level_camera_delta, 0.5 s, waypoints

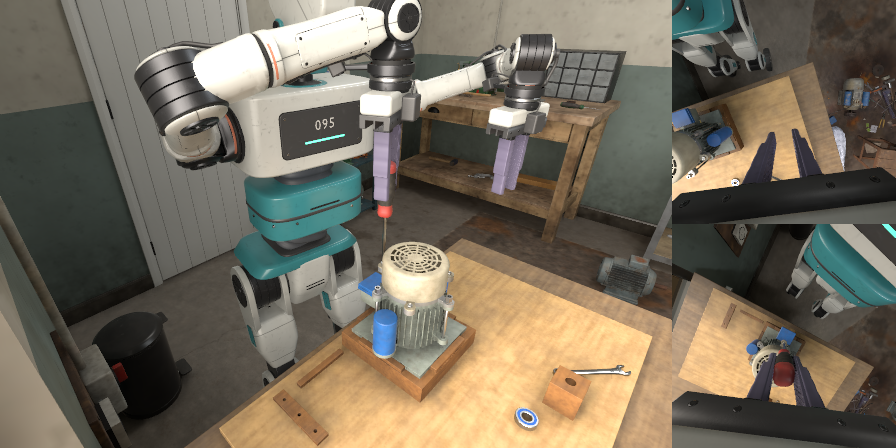R 79 264 593, 0 100 0, 44 0 90, 29. L 352 327 738, 0 100 0, 83 0 56, 30. Base. Camera 597, -1 49 87, 100 2 0

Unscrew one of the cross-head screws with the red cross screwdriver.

R502496502500591500472 L500500500500500500500 B500500500
